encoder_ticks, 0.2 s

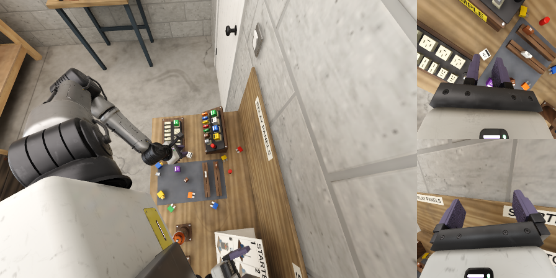R joints -59 -1 -19 135 12 39 138, 196 -156 393, 92 -11 38, -19 -97 16, 94. L joints -8 67 -68 123 -29 -53 -84, 216 315 129, 60 -3 -80, -5 -100 1, 27. Torso joints 586. Base. Head 56 69. Camera 191 47 906, 20 30 -93, 83 -56 0
1377,2032,1828,3585,2188,2493,3617,94,1960,2806,1279,3450,1715,1444,1098,27,586,0,0,2048,2688,2830

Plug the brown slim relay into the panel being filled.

1377,2032,1827,3585,2188,2492,3617,94,1932,2683,1273,3450,1694,1299,1092,27,586,0,0,2048,2687,2830
